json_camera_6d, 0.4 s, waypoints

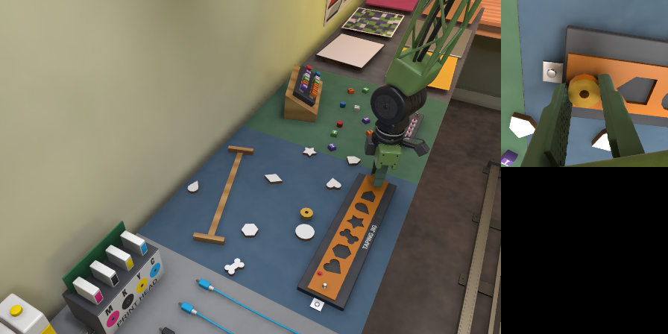R 318 35 1047, 0 75 67, -11 66 -74, 28. Base. Camera 753, -1 -74 -67
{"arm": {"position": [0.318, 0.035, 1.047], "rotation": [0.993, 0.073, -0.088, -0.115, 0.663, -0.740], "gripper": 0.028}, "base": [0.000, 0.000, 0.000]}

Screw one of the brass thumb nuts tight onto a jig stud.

{"arm": {"position": [0.318, 0.035, 1.047], "rotation": [0.829, 0.371, -0.420, -0.560, 0.555, -0.615], "gripper": 0.000}, "base": [0.000, 0.000, 0.000]}
